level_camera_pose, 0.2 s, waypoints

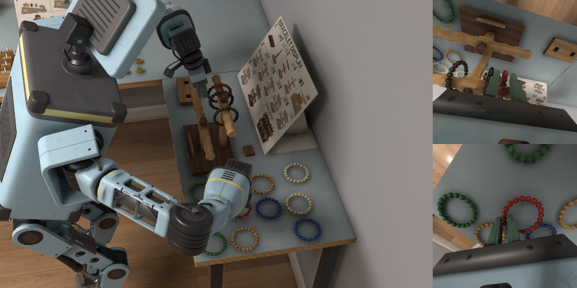R 74 1445 1027, 0 100 3, 34 -3 94, 11. L -24 1268 1392, 26 97 3, -19 2 98, 22. Base. Camera 1481, 1 74 67, 100 -1 0
R518861507500600503534497594011 L494817598526597503481502598022 B500500500

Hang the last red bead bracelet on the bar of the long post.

R517854509498599517536485592006 L490813588527596495483509598022
